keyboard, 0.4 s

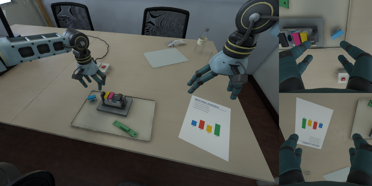R 242 292 278, 0 100 0, -98 0 20, 112, tips 19 -66 131, 19 66 131, -19 66 131, -19 -66 131. L -224 416 430, 1 100 0, -96 1 27, 60, tips 19 38 131, 19 -38 130, -19 -39 131, -19 38 131. Base. Camera 554, 0 75 67, 100 0 0

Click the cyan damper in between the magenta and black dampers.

L> a36 f53 w11 q26 x1
